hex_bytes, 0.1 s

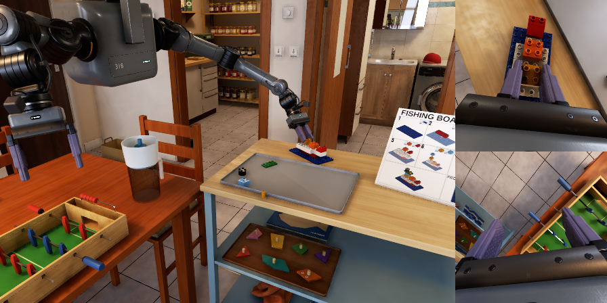R -372 283 614, 18 95 -25, -92 8 -38, 94. L 354 516 1400, 34 69 -63, -88 0 -47, 30. Base. Camera 591, -1 38 93, 100 2 0

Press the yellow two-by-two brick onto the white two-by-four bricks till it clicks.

8008008008008008000007FF801811800800800FF5800800800
